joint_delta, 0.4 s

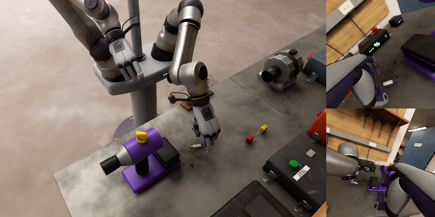R joints -14 -13 125 109 -28 -96, 408 -218 1081, 40 20 -89, 87 -39 31, 8, tips 17 30 113, 25 71 114, 6 36 99, -11 30 88. L joints -37 59 72 -56 39 65, 643 -119 914, 0 1 -100, -99 13 0, 7, tips 17 -30 113, 25 -72 114, 6 -36 99, -11 -30 89. Camera 954 -498 1630, -54 37 -75, 56 83 1

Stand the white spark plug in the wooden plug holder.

R500500500500500500501t500500500i500500500m500500499r500500500 L504523534437465573499t500500500i500500500m500500500r500500500
